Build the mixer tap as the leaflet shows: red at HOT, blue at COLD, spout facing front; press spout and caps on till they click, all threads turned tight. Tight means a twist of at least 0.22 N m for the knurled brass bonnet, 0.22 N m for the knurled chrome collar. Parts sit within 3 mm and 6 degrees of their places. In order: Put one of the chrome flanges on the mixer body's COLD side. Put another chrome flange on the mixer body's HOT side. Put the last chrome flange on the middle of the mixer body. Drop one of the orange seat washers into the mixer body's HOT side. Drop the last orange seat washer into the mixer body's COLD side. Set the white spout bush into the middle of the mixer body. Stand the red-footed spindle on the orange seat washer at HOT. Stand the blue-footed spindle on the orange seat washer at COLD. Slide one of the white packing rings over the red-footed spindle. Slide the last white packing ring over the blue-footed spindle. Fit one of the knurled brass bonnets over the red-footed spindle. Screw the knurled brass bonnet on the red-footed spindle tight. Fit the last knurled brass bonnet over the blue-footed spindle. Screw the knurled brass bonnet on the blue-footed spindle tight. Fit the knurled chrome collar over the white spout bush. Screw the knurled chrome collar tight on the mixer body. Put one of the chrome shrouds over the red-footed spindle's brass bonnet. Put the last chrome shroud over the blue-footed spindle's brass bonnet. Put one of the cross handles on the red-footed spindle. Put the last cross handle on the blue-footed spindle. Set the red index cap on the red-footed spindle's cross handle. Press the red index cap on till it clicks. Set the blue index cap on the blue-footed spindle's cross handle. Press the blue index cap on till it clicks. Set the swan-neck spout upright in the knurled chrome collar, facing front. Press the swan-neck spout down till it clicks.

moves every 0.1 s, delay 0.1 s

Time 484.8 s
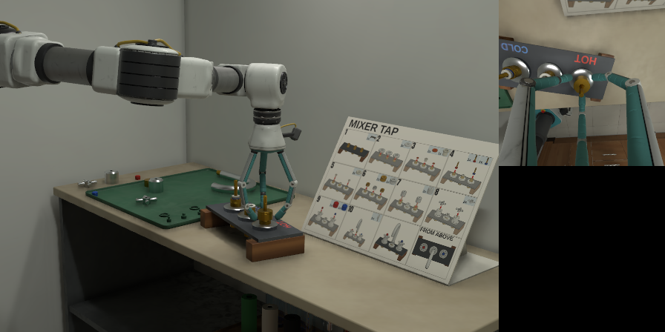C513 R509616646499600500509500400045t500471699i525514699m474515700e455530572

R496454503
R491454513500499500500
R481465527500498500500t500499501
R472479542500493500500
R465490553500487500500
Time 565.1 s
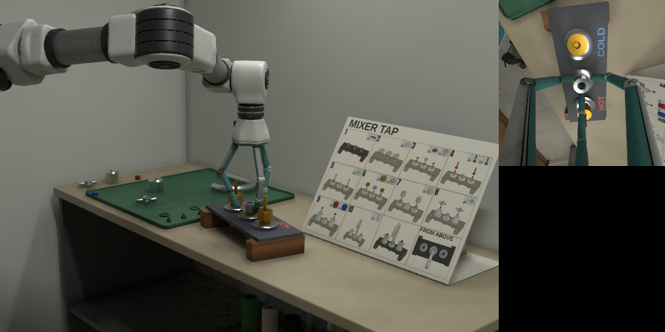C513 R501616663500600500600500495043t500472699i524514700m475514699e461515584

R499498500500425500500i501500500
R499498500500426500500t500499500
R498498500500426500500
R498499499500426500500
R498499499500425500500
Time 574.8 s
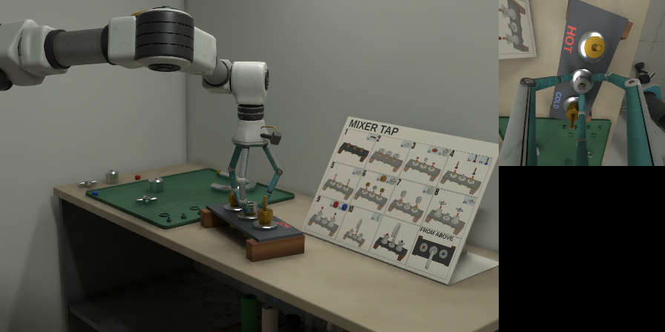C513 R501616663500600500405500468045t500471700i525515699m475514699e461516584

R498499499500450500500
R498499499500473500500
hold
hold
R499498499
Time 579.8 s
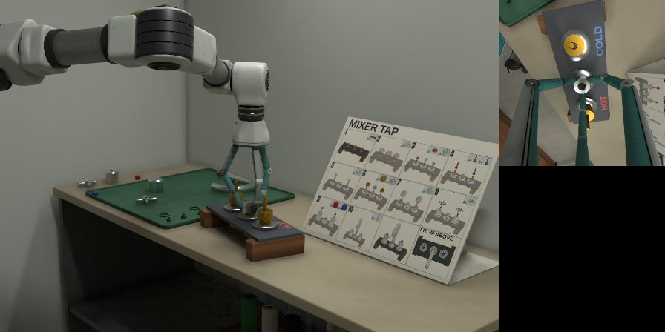C513 R501617663499600500597501477026t500481698i517509698m484512698e461516584

hold
R499498499499509500500
R499498499499516500500t500540482i448477470m547463468
R499498499500516500500
hold
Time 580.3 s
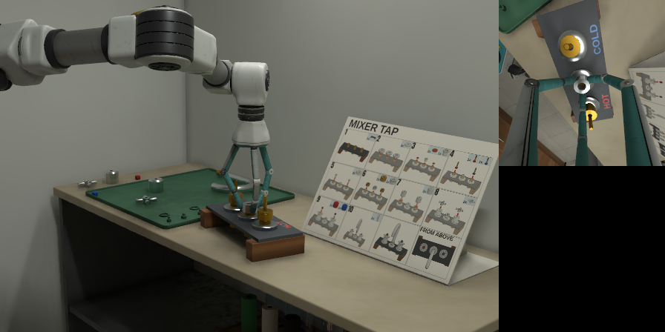C513 R501617663499600500594501466026t500481698i517508698m484512698e461516584

Ri447479470m546462468
hold
Ri446480470m545461468
hold
R499497499500506500500
R499497499500514500500
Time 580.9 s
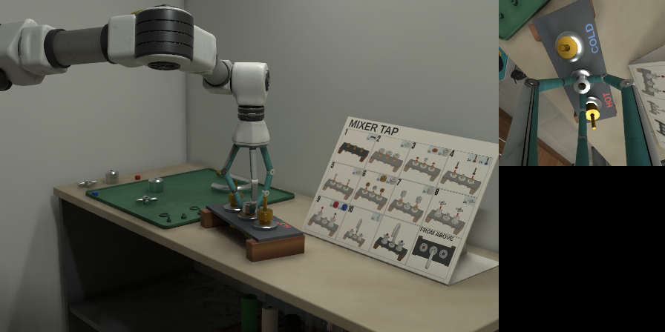C513 R501617663499600500592501462026t500481698i517508698m484512698e461515584

R499498499500517500500i446481470m545460468
R499498499500513499500
hold
R499498499500503500500i445482470m544458467
hold
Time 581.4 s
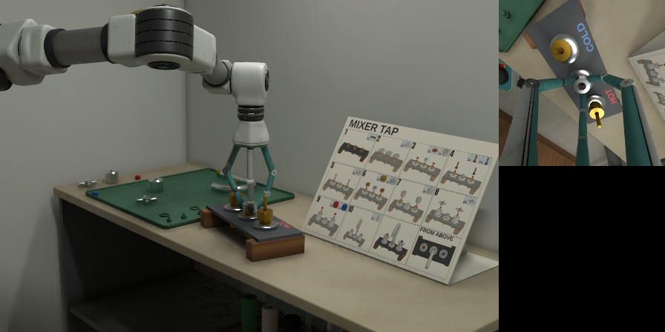C513 R501617663500600500586500449026t500481698i518508698m484512698e461515584

hold
Rt500531488i460482480m539471478
Rt500511497i484495495m513488495
Rt500499500i500501500m499500500
Rt500499500i500502500m498500500
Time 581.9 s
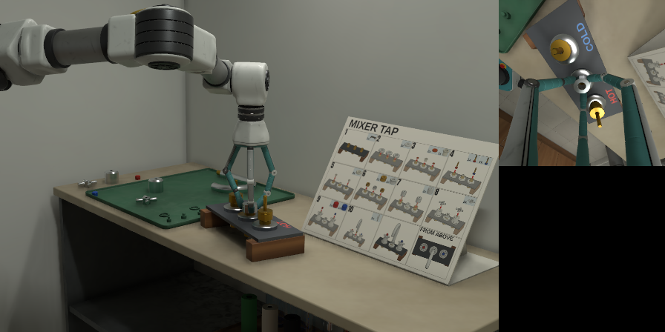C513 R501617663499600500585501448027t500480698i519507698m485513698e461515584

Rt500499500i500502500m498500500
Rt500499500i501502500m498500500
Rt500495500i505504500m494502500
Rt500489500i508507500m490504500
Rt500490501i507506501m491503501
Rt500495501
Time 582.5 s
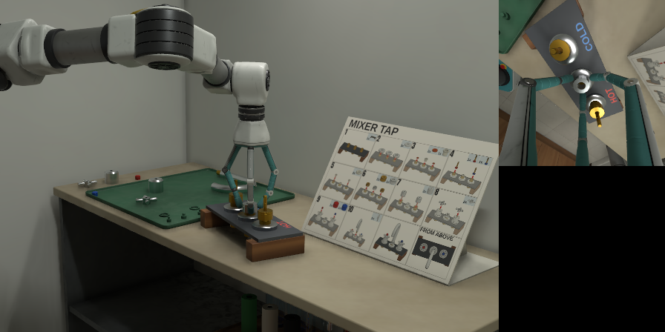C513 R501617663499600500585501447043t500471699i525513699m477516699e461515584

hold
hold
R498496500
R498486500
R497474502
R492461510
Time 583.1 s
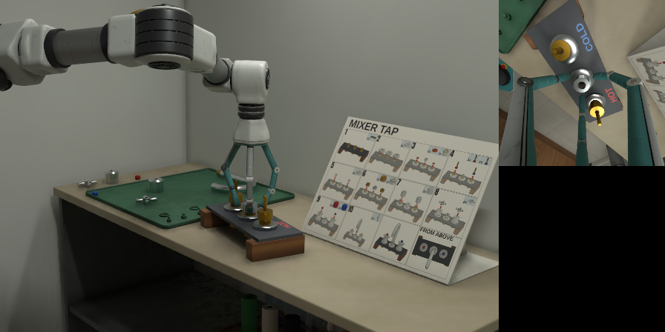C513 R501615663499600500585501447054t500466699i529516700m472517700e461515584

R484455521500499500500
R475459535500494500500
R467469546499488500500
R463483552500482500500
R462495553500478500500
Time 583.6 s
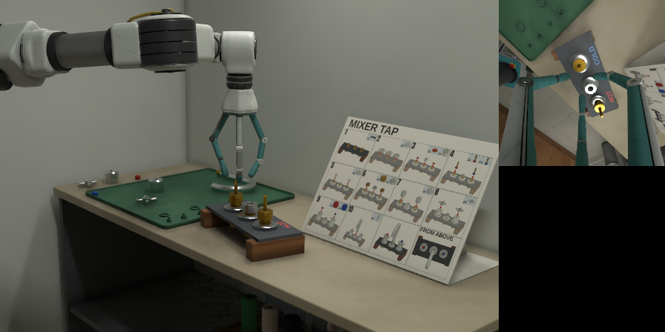C513 R494600673500600500588500452054t500466699i529516700m472517700e462518587

R463504551500476500500
R465507548500475500500
R467509546500475500500e508535542
R469509544500475500500e505532540
R469509542500475500500
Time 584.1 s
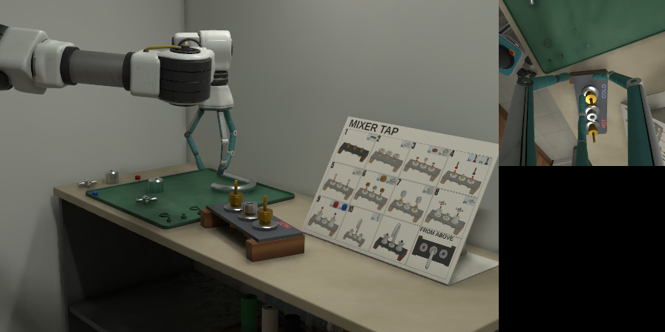C513 R479602696499600500599501487054t500466699i529516700m472517700e467534603

R470509541500475500500
R470509540500475500500
R471508540501475500500
R471508540501476500500
R471508540501476500500
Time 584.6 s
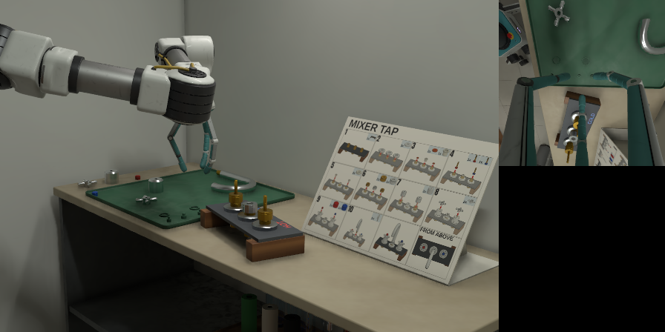C513 R467606713499600500597501523054t500466699i529516700m472517700e468547621

R470509541500476500500
R469509541500475499500
R468509543500475499500
R467510544501475500500
R466510547501475500500
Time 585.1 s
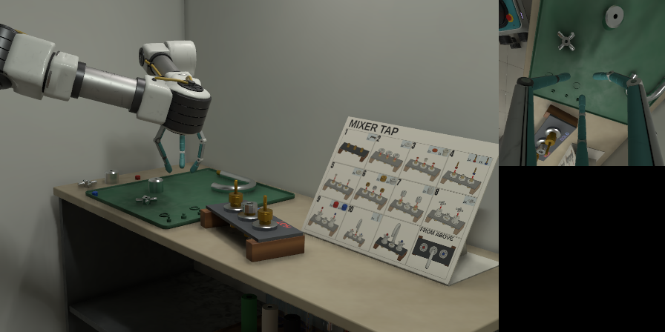C513 R455610731500600499583501556054t500466699i529516700m472517700e464555640

R465511550501476500500
R462511553500477499500e477508553
R461512554500480499500
R465510548500486500500
R471508539501492500500
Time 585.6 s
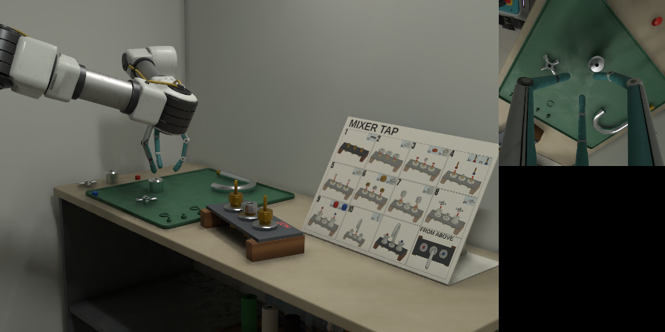C513 R442615750500600499562501578054t500466699i529516700m472517700e455560662

R482505524
hold
R497499503
hold
hold
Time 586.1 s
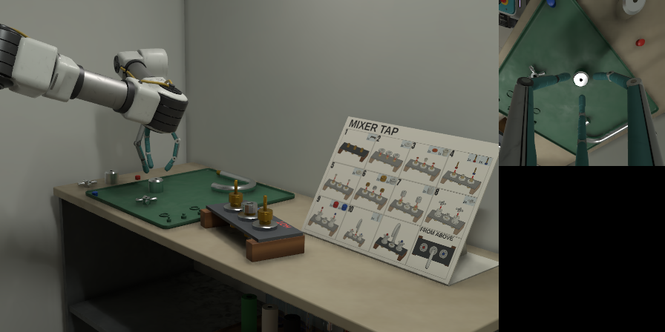C513 R435618761500600500556501583054t500466699i529516700m472517700e449561672

R499499499500494500500
R499499499500489500500
R499499499500483500500
R499499498500479500500
R499499498500477500500
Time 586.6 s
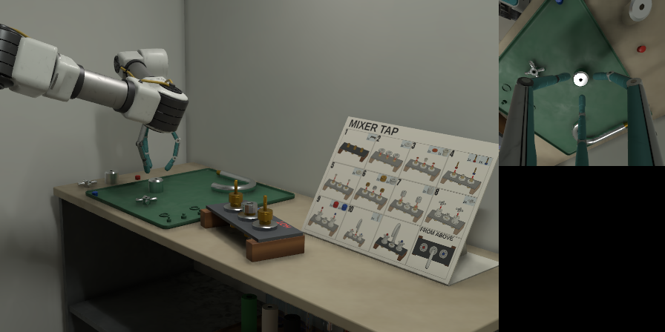C513 R435618761500600500545500589054t500466699i529516700m472517700e449561672

R499499498500476500500
R500499499500476500500
R499500499500476500500
R499503499500479500500
R499507498500482500500
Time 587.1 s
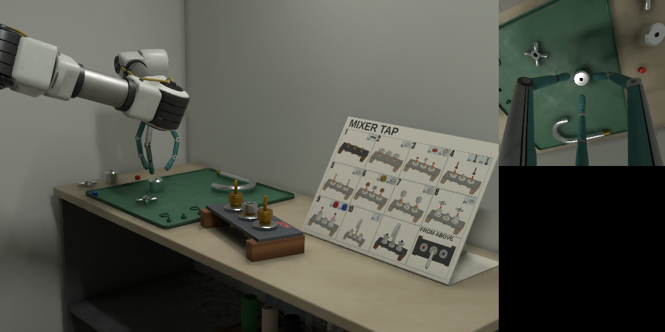C513 R435618761500600500512500599054t500466699i529516700m472517700e450559671

R499513499500488500500
R499519499
R499523499e499507498
R498524499e499507498
R499517499
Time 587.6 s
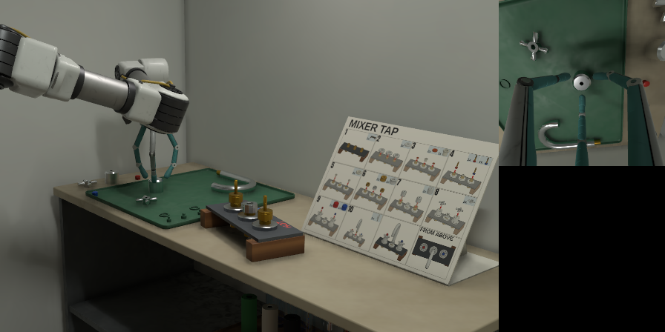C513 R435625760499600499499501600054t500466699i529516700m472517700e450561671

hold
hold
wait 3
Rt500503500i497499500m502498500
Rt500508500i496498500m504497500
Rt500505500i496498500m504497500
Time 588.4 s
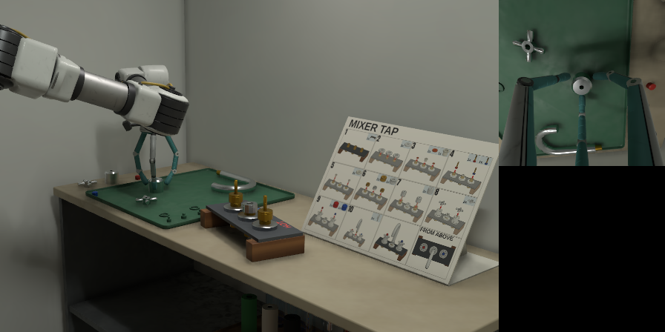C513 R435629760500600499499501600052t500467699i528516700m472517700e450562670

Rt500505500i496497500m505497500
Rt500504500i496498500m505497500
Rt500503499i497498499m503498499
Rt500509497i489494496m511493496
Rt500515495i481489493m519488493
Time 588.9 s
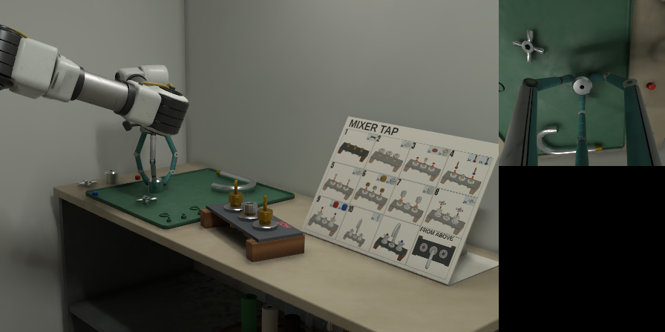C513 R435629760500600499499501600039t500475700i523513699m477513700e450562670

R499497499t500518495i479488493m523486492
R500487498t500513497i484491495m518489494
R503476494
R511470482500498499500
R520470467500496500500
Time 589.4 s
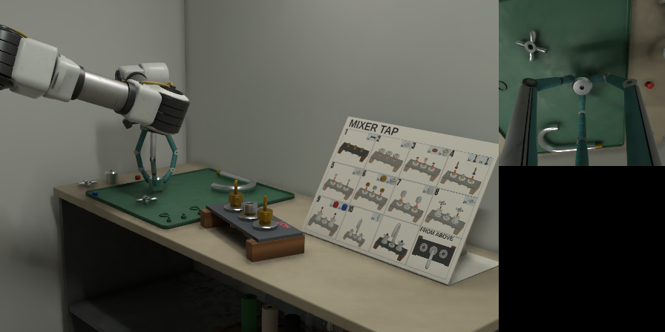C513 R435626760500600499499501600036t500476699i521512698m479513699e451561670

R529474454500492500500
R533477447500487500500
R535478444500482500500
R535478444500479500500
R534479445499477500500
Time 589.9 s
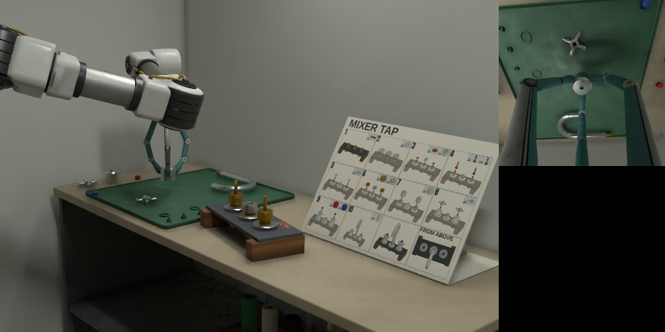C513 R447616743500600500485500599036t500476699i521512698m479513699e461556653

R533480447499476500500
R532480449499476500500
R531480451499476500500
R530481452499476501500
R529482453500476500500
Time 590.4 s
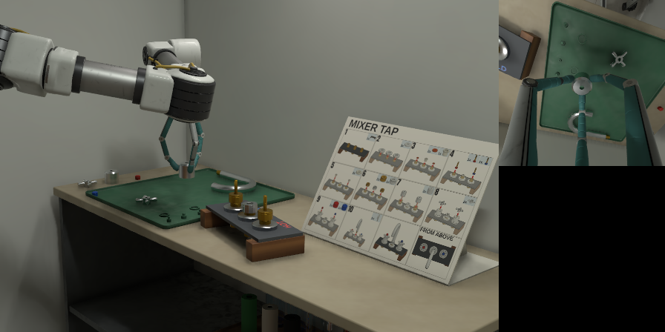C513 R461608721500600500453500588036t500476699i521512698m479513699e468547630

R529482454500476500500m517488494
R529482454500476500500
R529481454499476500500
R529482453499476500500
R530482452499476500500
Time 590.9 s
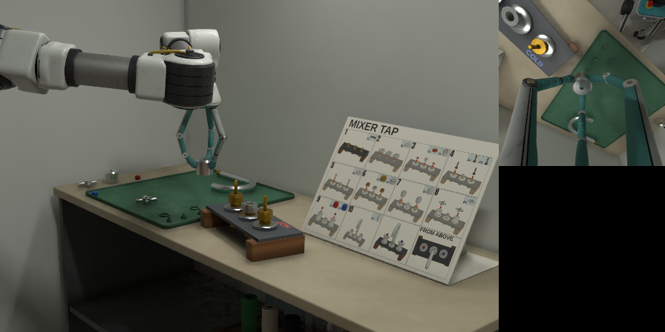C513 R474601701500600500426500567036t500476699i521512698m478513699e468536610

R530482452500476500500
R532484450500476500500
R533488448500476500500
R534492445500476500500
R536494443500476500500e483477461
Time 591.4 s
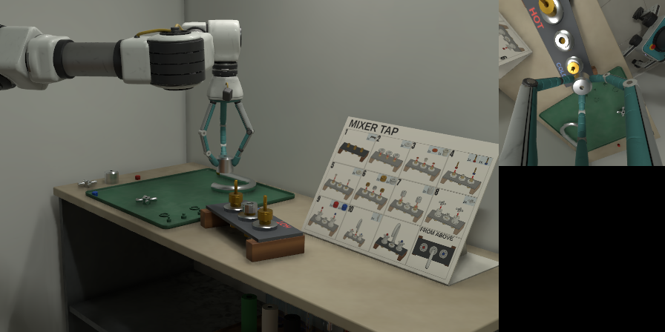C513 R487594681500600500407500538036t500476699i521512698m478513699e464525592

R536495442500479500500e483480465
R536496443500482499500
R532497449500488499500
R526497459
R516497474
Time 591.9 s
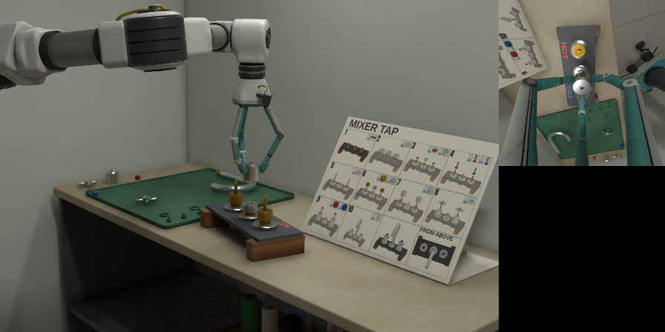C513 R503593658500600500400500510036t500476699i521512698m478513699e457515577

R506498488499499500500
R501498496
hold
hold
hold
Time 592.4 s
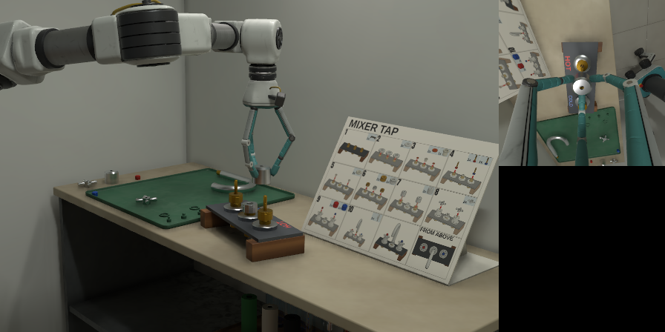C513 R507593651500600500400500507036t500476699i521512698m478513699e455514574

R502506490
R506513481
R506515481
R504512488
R500514496
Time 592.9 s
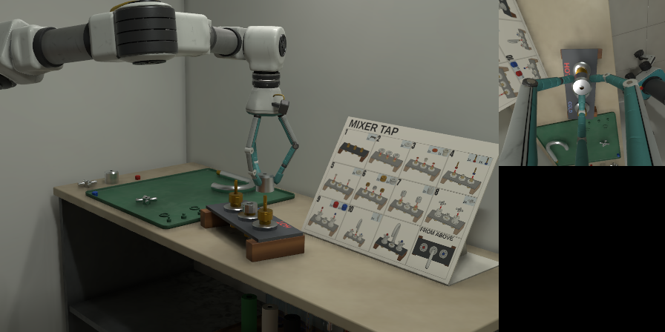C513 R509597646500600499400500507036t500476699i521512698m478513699e454512573

R499518499
R498522500
R499523500
R499519500
R499515499
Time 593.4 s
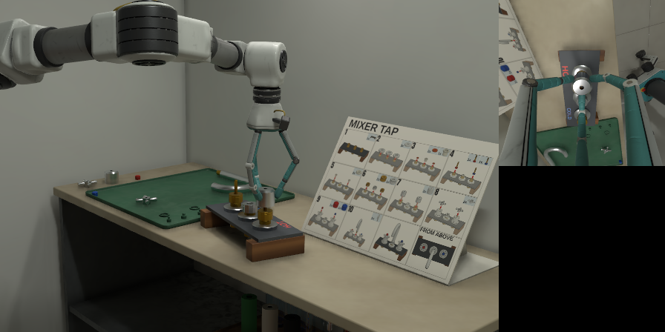C513 R509605646500600499400500507036t500476699i521512698m478513699e455513574

R498513499
R498514499
R498517500i485491496m518487494
R499516500
R498511499
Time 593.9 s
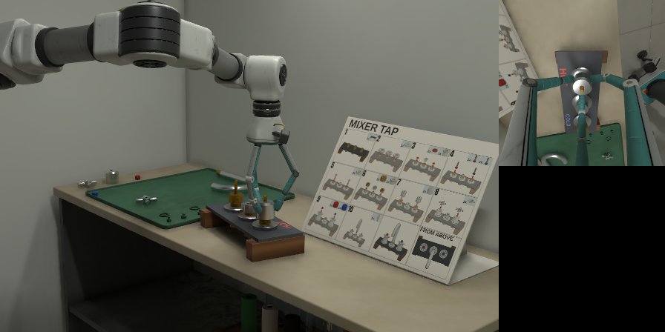C513 R509612646500600499400500507036t500476699i521512699m478512699e456513575

Rm518488493
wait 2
Rt500510498i489493497m514491496
Rt500503499i496498499m505497499
Rt500499500i501500500m499500500
R499498500t500499500i501501500m499501500
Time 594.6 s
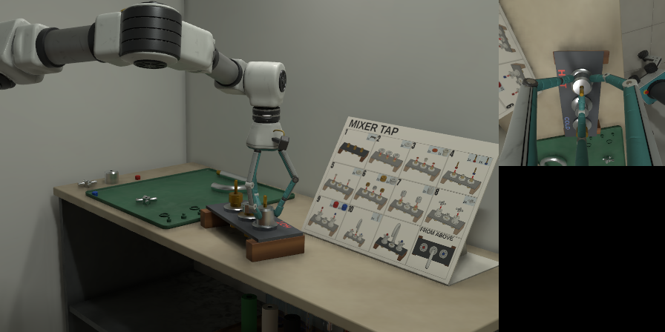C513 R509615646500600499400500507036t500476699i521512699m478512699e456514575

Rt500499500i502501500m499501500
Rt500498500i502501500m499501500
Rt500494500i505503500m496502500
Rt500494500i505503500m495503500
Ri504502500
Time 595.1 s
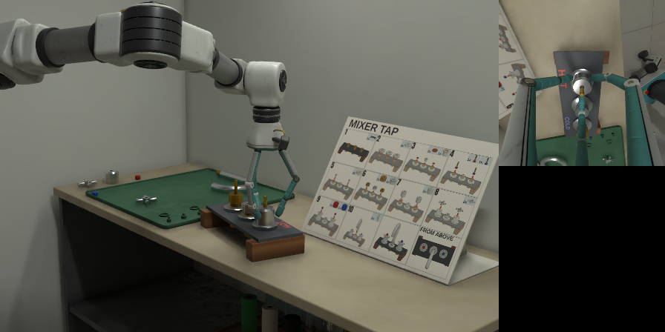C513 R509615646500600499400500507044t500471699i524514699m475514700e456514575

Ri502501500
Rt500499500
hold
R499497499i501500500
R499488499
R498476500
R497462502
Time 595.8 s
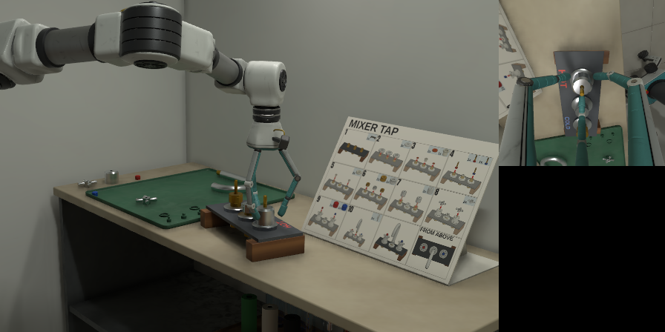C513 R509614646500600499400500507054t500467699i529516699m471517700e456514575

R493456505
R485462517
R475473530
R465485543e510513514
R460492550501500500500e514518521
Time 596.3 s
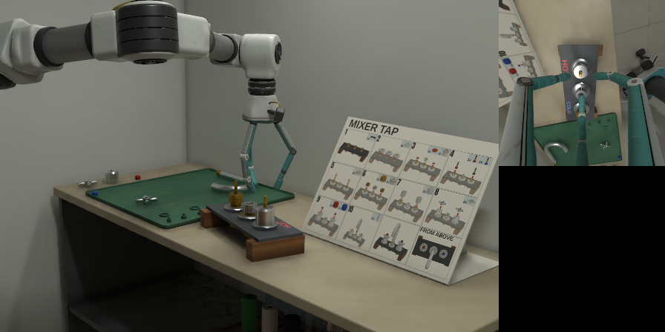C513 R506600651500600500400500507054t500467699i529516699m471517700e455512574

R457496553501500501500
R455497554
R455498554501500501500
R455499555
R455502554501500501500
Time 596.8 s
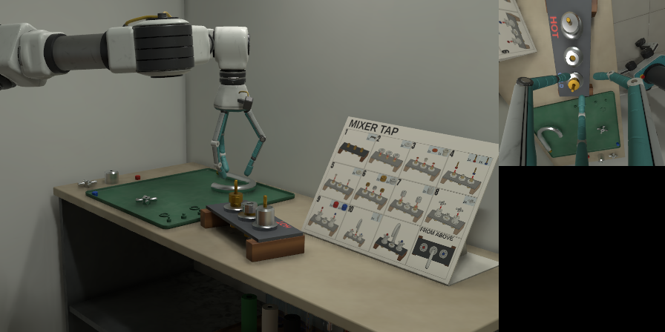C513 R489598672500600500400500507054t500467699i529516699m471517700e461520584

R456505554501500501500
R456508554
R456509554502500501500
R456509554
R456509553
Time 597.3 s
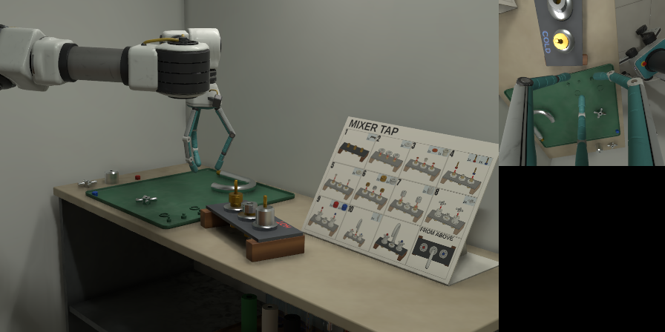C513 R471600695499600501400499507054t500467699i529516699m471517700e467532603

R455509553501500501500e502526554
R456509553501500501500
R456509554
R456509554502500501500
R456510554
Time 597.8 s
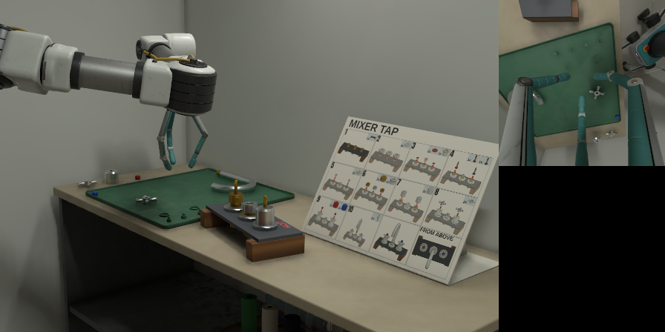C513 R453605718497600503400497507054t500467699i529516699m471517700e468544626

R456509553
R456509553
R455509553502500500500
R455509553
R456509553502500501500e475511552
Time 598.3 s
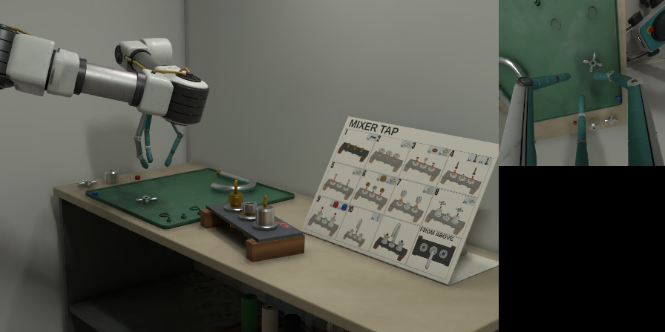C513 R437609739496600504400496507054t500467699i529516699m471517700e462553651

R456509553e472508552
R456509554
R456509553
R456509553502500500500
R456509553
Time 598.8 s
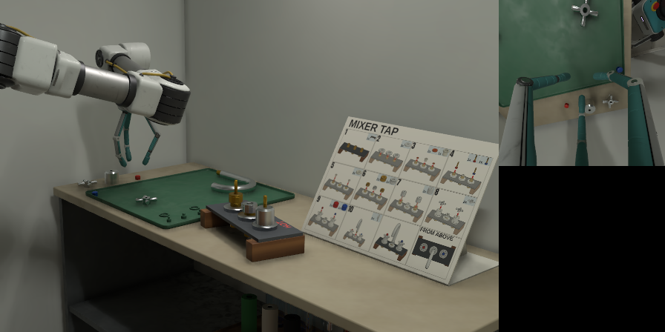C513 R417614764495600505400495507054t500467699i529516699m471517700e449557675

R457509552
R462507546
R469506537
R480503522
R490500510
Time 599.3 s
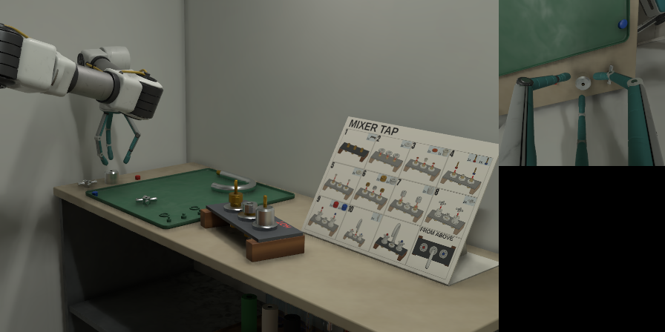C513 R402618783495600505400494507054t500467699i529516699m471517700e432557693

R497499502
hold
hold
hold
hold
hold
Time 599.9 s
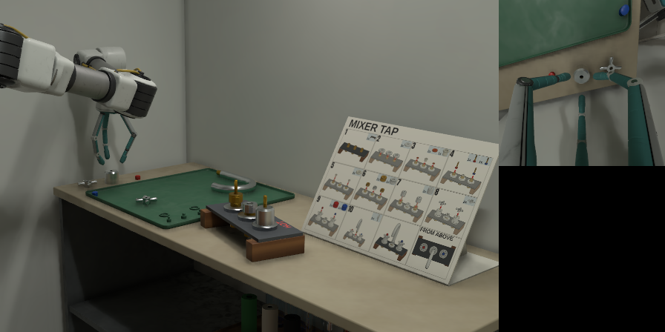C513 R399618788495600506400494507054t500467699i529516699m471517700e429557696

R499499499
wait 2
R499504499497500498500
R499511499495500495500
R498519499494500495500
R498524500496500496500
R499525499
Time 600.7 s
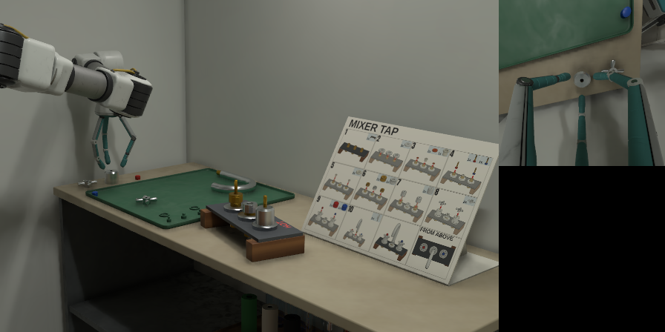C513 R399623787499600501400499508054t500467699i529516699m471517700e426557698

R499521499
R499513499500500499500
hold
hold
hold
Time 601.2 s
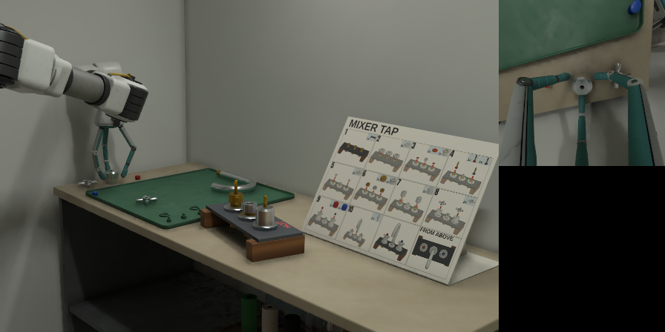C513 R399630787500600500400500508054t500467699i529516699m471517700e424560698

hold
Rt500505500i496498500m505497500
Rt500510500i491495500m509495500
Rt500504500i493496499m507496499
Ri499500500m501499500
Rt500502500i497498500m504498499
Rt500512497i486492496m514492496
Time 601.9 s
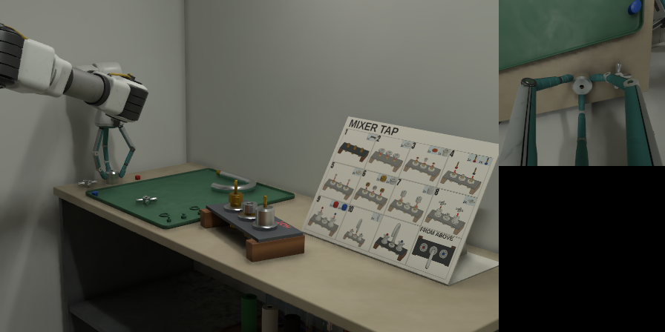C513 R399630787500600500400500508041t500473699i523513699m477513699e424560698

Rt500519495i477487492m524487492
Rt500520494i474485490m526485490
R500492498m526485490
R501481496
R509473488i474486490e517489493
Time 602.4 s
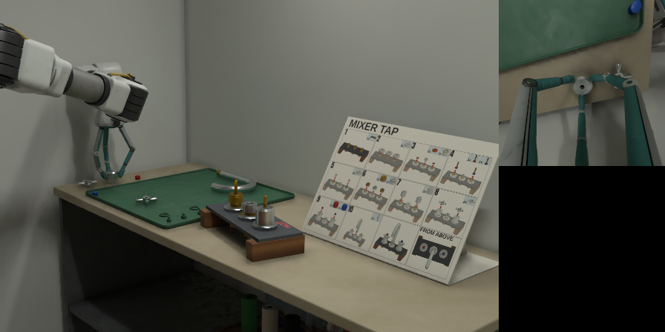C513 R399630787500600500400500508035t500477698i521512699m479512699e424560698

R520472475e531490481
R533475462
R541479452
R545482448
R545483447
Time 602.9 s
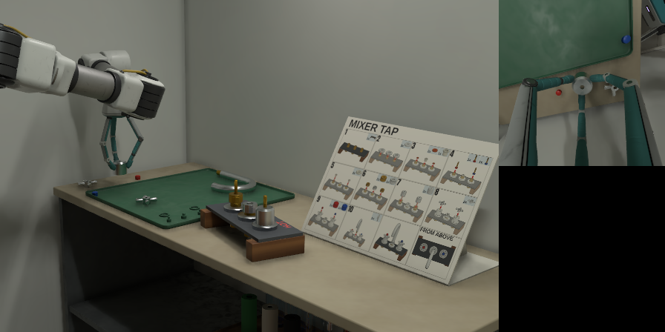C513 R409620777501600501400501508035t500477698i521512699m479512699e437557689

R545483447
R545483447
R546483446
R546484446
R546483446
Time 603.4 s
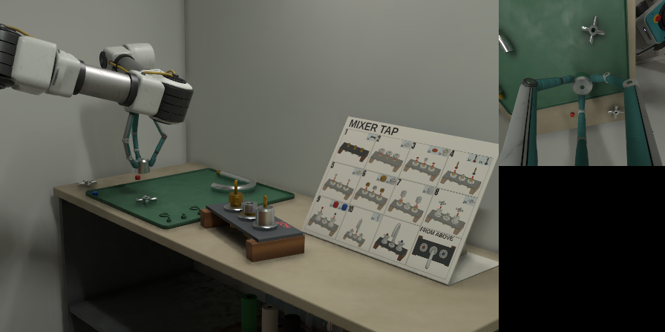C513 R428613755501600501400501508035t500477698i521512699m479512699e454555667

R546483447m527486490
R545483447
R545483447e520479442
R546483447e516478442
R546482447e513476441
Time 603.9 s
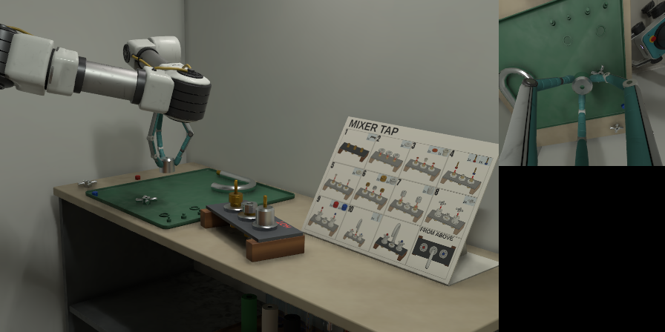C513 R448607732501600501400501508035t500477698i521512699m479512699e465549643

R546483447499500501500e509476442
R545483446
R546483447
R546483446
R546483447
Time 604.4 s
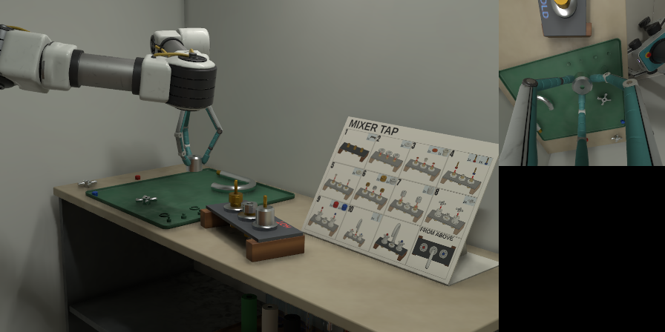C513 R468600710500600500400500508035t500477698i521512699m479512699e469539619

R545483447t500518495i473487490
R542483450
R536485457
R526489469
R514493483
